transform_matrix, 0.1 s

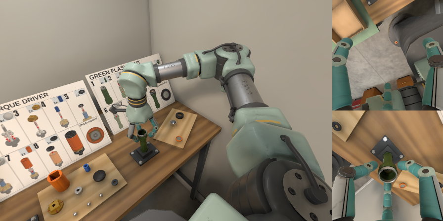R 451 -286 126, 0 0 -100, 24 -97 0, 47, tips 0 -31 147, 27 16 147, -27 15 147. L 248 192 366, 0 0 -100, 0 -100 0, 142, tips 0 82 147, 71 -41 147, -71 -41 147. Base. Head -44 39. Camera 87 -60 582, 56 -54 -63, -70 -72 0
right matrix: 0.972 0.236 0.001 0.451 0.236 -0.972 0.000 -0.286 0.001 0.000 -1.000 0.126; gripper: 0.047; thumb: 0.000 -0.031 0.147; index: 0.027 0.016 0.147; middle: -0.027 0.015 0.147
left matrix: 1.000 0.002 -0.003 0.248 0.002 -1.000 -0.003 0.192 -0.003 0.003 -1.000 0.366; gripper: 0.142; thumb: 0.000 0.082 0.147; index: 0.071 -0.041 0.147; middle: -0.071 -0.041 0.147
base: 0.000 0.000 0.000
head: -0.770 0.679

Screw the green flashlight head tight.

right matrix: 0.661 0.751 0.000 0.452 0.751 -0.661 0.001 -0.286 0.001 0.000 -1.000 0.127; gripper: 0.045; thumb: 0.000 -0.029 0.147; index: 0.025 0.014 0.147; middle: -0.025 0.014 0.147
left matrix: 1.000 0.001 -0.002 0.248 0.001 -1.000 -0.003 0.192 -0.002 0.003 -1.000 0.366
